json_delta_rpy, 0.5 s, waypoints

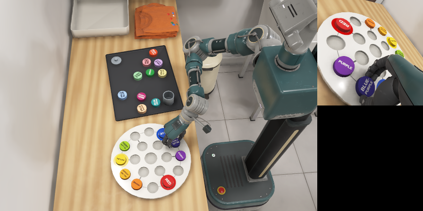R 408 28 29, 0 -1 -100, 91 42 0, 37, tips 15 19 124, 24 72 125, 6 71 125, -10 43 56, -22 41 51. Base. Camera 532 599 1232, -5 -54 -84, -99 11 -1

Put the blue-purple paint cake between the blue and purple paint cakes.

{"arm": {"position": {"x": 0.2, "y": 0.1, "z": 0.3}, "rotation": {"roll": 0.1, "pitch": 0.1, "yaw": -0.5}, "grip": 0.44, "thumb": {"thumb_x": 0.0, "thumb_y": -1.5, "thumb_z": 0.1}, "index": {"index_x": -0.1, "index_y": 3.1, "index_z": 0.3}, "middle": {"middle_x": 0.0, "middle_y": 2.8, "middle_z": 0.0}, "ring": {"ring_x": -0.1, "ring_y": 0.3, "ring_z": -0.2}, "little": {"little_x": 0.7, "little_y": -0.8, "little_z": 0.7}}}
